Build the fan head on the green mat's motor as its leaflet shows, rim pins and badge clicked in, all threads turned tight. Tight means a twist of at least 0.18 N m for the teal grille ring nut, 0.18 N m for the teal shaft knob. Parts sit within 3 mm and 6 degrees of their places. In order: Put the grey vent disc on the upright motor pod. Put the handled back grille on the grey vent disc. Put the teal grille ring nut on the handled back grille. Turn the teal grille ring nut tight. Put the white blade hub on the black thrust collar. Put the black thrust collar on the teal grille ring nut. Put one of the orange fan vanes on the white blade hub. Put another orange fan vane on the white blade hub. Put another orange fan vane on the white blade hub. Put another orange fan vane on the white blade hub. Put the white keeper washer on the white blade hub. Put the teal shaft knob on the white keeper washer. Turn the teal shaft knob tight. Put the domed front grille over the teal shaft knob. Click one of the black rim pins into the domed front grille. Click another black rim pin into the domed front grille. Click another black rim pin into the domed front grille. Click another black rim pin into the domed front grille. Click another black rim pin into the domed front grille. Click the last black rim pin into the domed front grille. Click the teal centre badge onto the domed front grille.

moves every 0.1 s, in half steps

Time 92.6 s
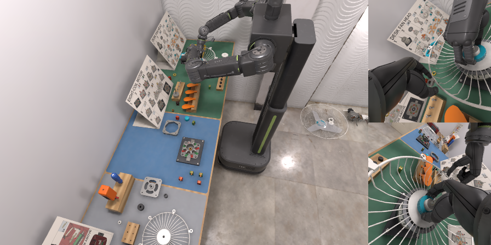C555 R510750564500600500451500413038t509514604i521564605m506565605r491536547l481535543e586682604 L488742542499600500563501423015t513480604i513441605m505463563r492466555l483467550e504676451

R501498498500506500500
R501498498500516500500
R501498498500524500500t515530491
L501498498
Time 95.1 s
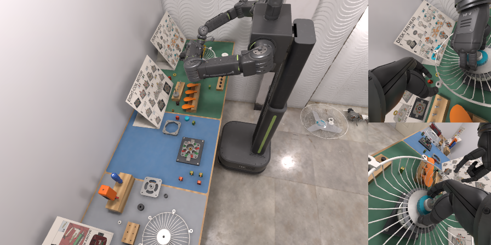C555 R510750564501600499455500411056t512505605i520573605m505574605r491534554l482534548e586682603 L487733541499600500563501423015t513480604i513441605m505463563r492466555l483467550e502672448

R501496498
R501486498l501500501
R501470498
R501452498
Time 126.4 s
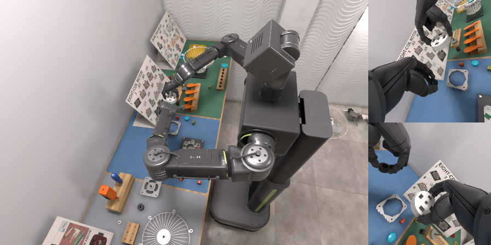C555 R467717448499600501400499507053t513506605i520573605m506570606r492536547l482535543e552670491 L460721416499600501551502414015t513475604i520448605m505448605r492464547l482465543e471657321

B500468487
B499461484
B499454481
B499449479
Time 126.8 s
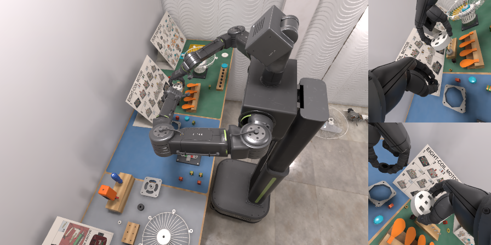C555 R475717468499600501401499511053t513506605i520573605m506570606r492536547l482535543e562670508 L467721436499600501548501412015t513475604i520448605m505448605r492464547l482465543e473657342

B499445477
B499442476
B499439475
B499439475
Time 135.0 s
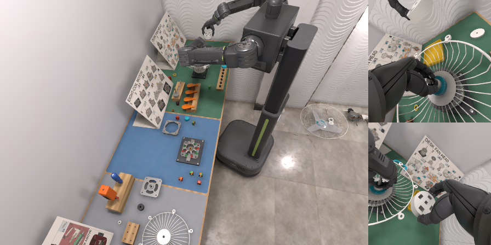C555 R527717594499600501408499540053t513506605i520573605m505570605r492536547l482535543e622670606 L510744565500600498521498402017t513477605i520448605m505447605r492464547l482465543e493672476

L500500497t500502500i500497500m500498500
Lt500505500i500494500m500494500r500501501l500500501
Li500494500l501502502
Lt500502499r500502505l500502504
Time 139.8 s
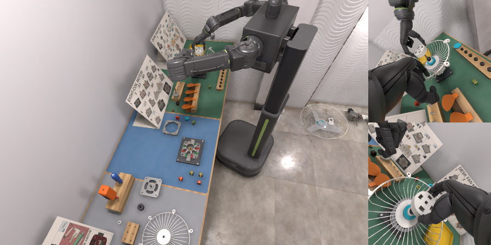C555 R509727564500600500400500500052t512506604i520573605m505570605r492536547l482535543e600680600 L502728522506600504484504401017t514482590i514442592m505463563r492467555l482467550e484654431

Lt500497499i501504498m500500498r500500499l500500499
Lt500499500i500501500m500500499r500499500l500500501
Rt502519498 Lt500496499i500503499r500500499l500500499
Lt500499500i499498501m500500501r500500501l500500501
hold
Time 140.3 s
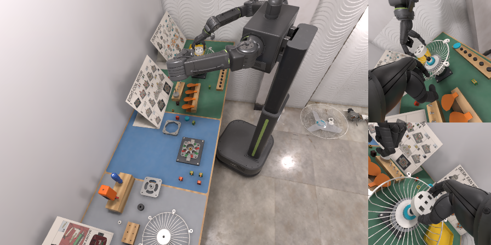C555 R509727564500600500400500501052t513506605i520573605m505570605r492536547l482535543e600680600 L502728521506600503484504401012t514479590i514444591m505464562r492466555l482467550e484654431

hold
R503500500 L506498501i500499500
hold
hold
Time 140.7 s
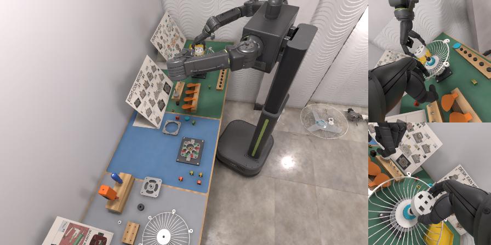C555 R509727564500600500400500501053t513506605i520573605m505570605r492536547l482535543e600680600 L502728522506600503484504401014t514479590i514442591m505463562r492466556l482467550e484654431

hold
R503498500 L502500499
R502500503498502501500
R502500506497504502500
R502502506494506502500
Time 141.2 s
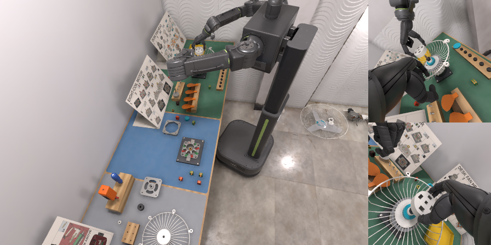C555 R509727565499600499400499502053t513506605i520573605m505570605r492536547l482535543e600681600 L502729522506600503484504401014t514479590i514442591m505463562r492466556l482467550e484654431

R502502506494506502500
R501506504
R502510503
R503512500
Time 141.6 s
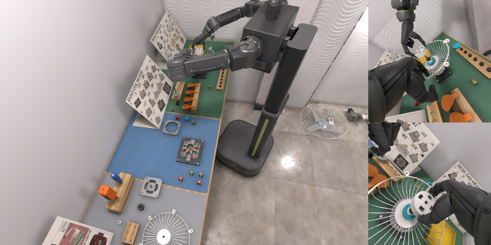C555 R509728566498600497400498504053t513506605i520573605m505570605r492536547l482535543e601681600 L502728522506600503484504401014t514479590i514442591m505463562r492466556l482467550e484654431

R502512499t503519498i498489499
R502512499
R502512499
R503512498
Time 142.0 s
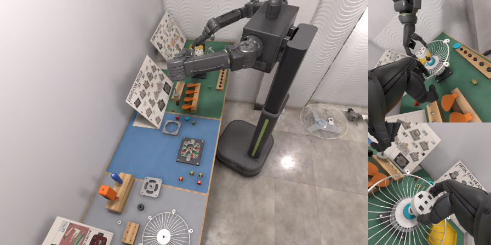C555 R509731566498600497400498504053t514506605i519573605m505570605r492536547l482535543e601682600 L502729522506600503484504401014t514479590i514442591m505463562r492466556l482467550e484654431

R503510498
R502510499
R502510499
Rt500519498
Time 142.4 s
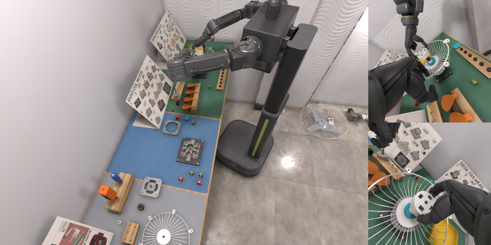C555 R509733566498600497400498504053t514506605i519573605m505570605r492536547l482535543e602683599 L502728522506600503484504401014t514479590i514442591m505463562r492466556l482467550e484654431

hold
hold
hold
R502500499500498500500
R502502499502494499500
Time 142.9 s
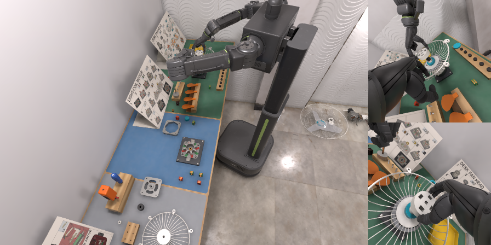C555 R509733566498600497400498504053t514506605i519573605m505570605r492536547l482535543e602683599 L502728522506600503484504401014t514479590i514442591m505463562r492466556l482467550e484654431

R502504499
R502506499503494500500
R502508499
R502510499
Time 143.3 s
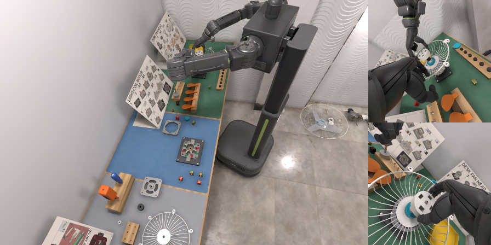C555 R509734566499600498400499500053t514506605i519573605m505570605r492536547l482535543e601683599 L502729522506600503484504401014t514479590i514442591m505463562r492466556l482467550e484654431

R502512499500500500500
R502512499
R502512499t499519498i500489500
R502512499
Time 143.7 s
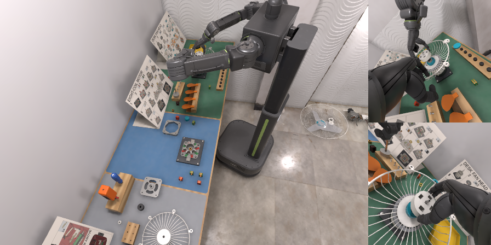C555 R509737566499600498400499500053t513506605i520573605m505570605r492536547l482535543e601685599 L502728522506600503484504401014t514479590i514442591m505463562r492466556l482467550e484654431

R502510499e494500499
R503510500e496498501
R503510500
R503510500
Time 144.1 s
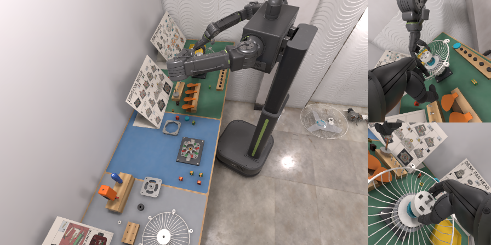C555 R509739566499600498400499500052t512507604i521573605m506570605r492536547l482535543e601685599 L502729522506600503484504401014t514479590i514442591m505463562r492466556l482467550e484654431

R503508500
Rt502519498i498489499
hold
hold
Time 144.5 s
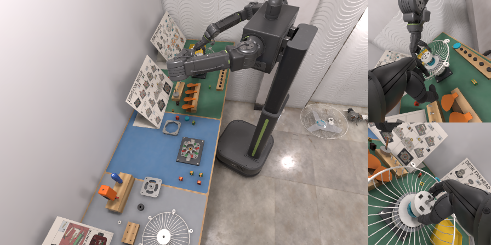C555 R509740566499600498400499500052t513506605i520573605m506570605r492536547l482535543e601685598 L502728522506600503484504401014t514479590i514442591m505463562r492466556l482467550e484654431

Rt501510500i499494500m500496500 L503520500
Rt499500500i501500500m500500501 L503542500e498514514
Rt499499500i500501500m500501500 L502564499
Rt499499500i500502500m500502500 L502574499
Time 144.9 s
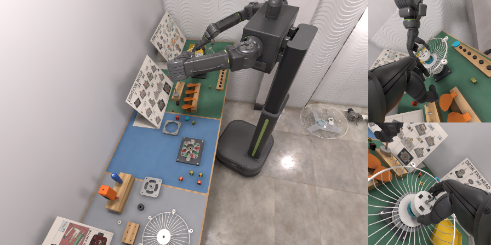C555 R509740566499600498400499500055t513505605i521574605m506571606r492536547l482535543e601685598 L502733522506600503484504401014t514479590i514442591m505463562r492466556l482467551e484656433

R502500499t499498500i500502500m500502499 L502582499
Rt500497500i500503500m500503500 L503584498
Rt500494500i500505500m500507500r500498502l500500501 L503586498
Rt500495500r500498503l501499504 L503586498
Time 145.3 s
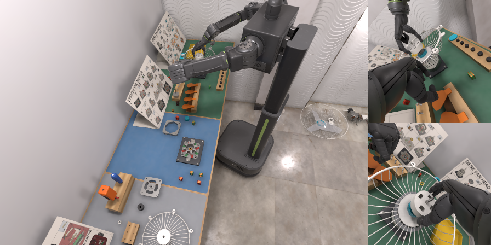C555 R509740566499600498400499500062t512502605i521577605m506575605r492536547l481535543e601685598 L502749522507600503484504401014t514479590i514442591m505463562r492466556l482467551e484665437

Rt500497500i499502500r500498505 L502586499
R502496499l500499502 L502584499500500500500
R502488499l500500501 L502572499
R502476499r500500502l500500501 L502558499
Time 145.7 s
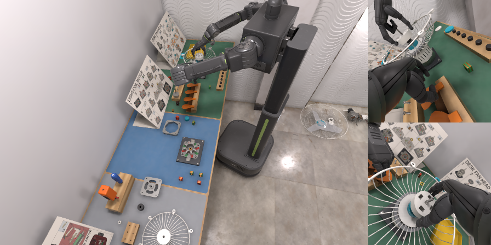C555 R509739566499600498400499500068t512499605i520580605m506579605r492534552l482533547e601685598 L502763522507600503483504401014t514479590i514442591m505463562r492466556l482467551e486673441

R503458498 L502534499
R503442498r500500502l500500501 L502516499
R502430499r500500502l500500501
R502424499l500500501
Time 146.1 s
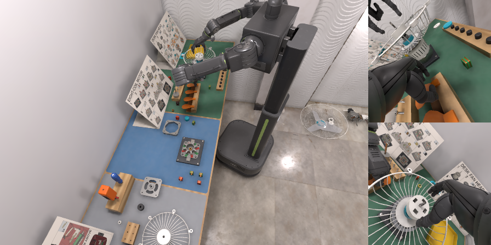C555 R509731566498600498400498500068t512499605i520580605m506579605r492534554l482533548e601682600 L502768522507600503483504401014t514479590i514442591m505463562r492466556l482467551e487676443

R502434499l500500501
R502450499l501499502
R502472499
R502486499
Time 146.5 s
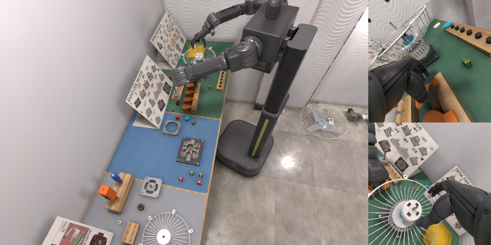C555 R509722566499600498400499500068t512499605i520580605m506579605r492534555l482533550e601678601 L502768522507600503483504401014t514479590i514442591m505463562r492466556l482467551e487676443

hold
hold
hold
L502508499
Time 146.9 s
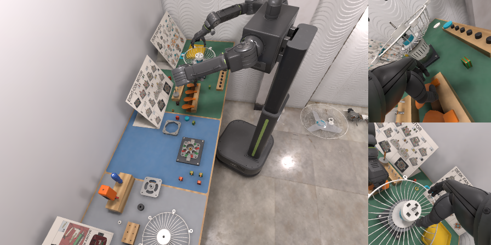C555 R509721566499600498400499500068t512499605i520580605m506579605r492534555l483532550e601678601 L502768522507600503483504401014t514479590i514442591m505463562r492466556l482467551e487676443

L502516499503500500500
L503520498
L504518499
L504516499500500500500
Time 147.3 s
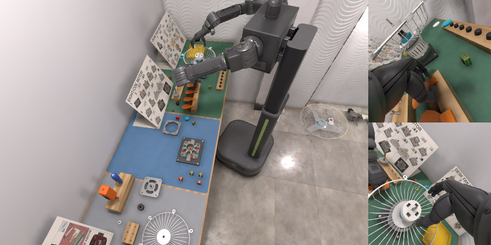C555 R509721566499600498400499500068t512499605i520580605m506579605r492534555l483532550e601678601 L502771522507600504483505402014t514479590i514442591m505463562r492466556l482467551e487677444

L504514499
hold
hold
hold
Lt500498500i500503500
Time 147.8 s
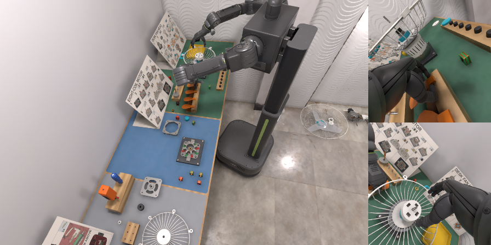C555 R509721566499600498400499500068t512499605i520580605m506579605r492534555l483532550e601678601 L502773522507600504483505402014t514479590i514442591m505463562r492466556l482467551e488678446

Lt501496500i501505500
hold
Lt501496500i501505500
Li500505500
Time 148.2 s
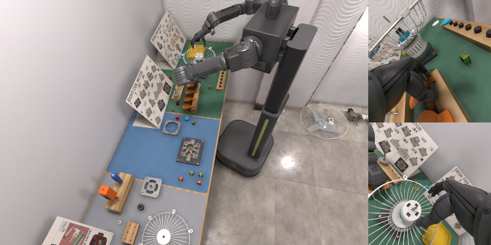C555 R509721566499600498400499500068t512499605i520580605m506579605r492534555l483532550e601678601 L502773522507600504483505402007t515475590i515448592m505463562r492466556l482467551e488678446

Li500505500
Lt500501500i500501499l500500499
Lt500498498i501503497m500500498r500500498l500500498
Lt500494497i501506496m500500497
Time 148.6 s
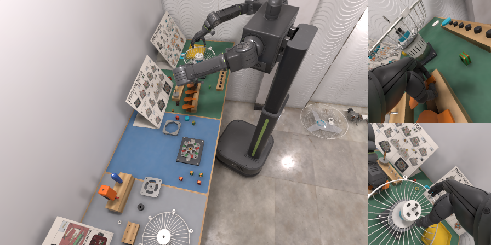C555 R509721566499600498400499500068t512499605i520580605m506579605r492534555l483532550e601678601 L502773522507600504483505402006t515475590i515450591m505463561r492466555l482467549e488678446

Lt500493497r500500497l501500498
Lt500492497i501508497m500500497l501500498
Lm500500497r500500498
Lt501492497r500500498l500500498
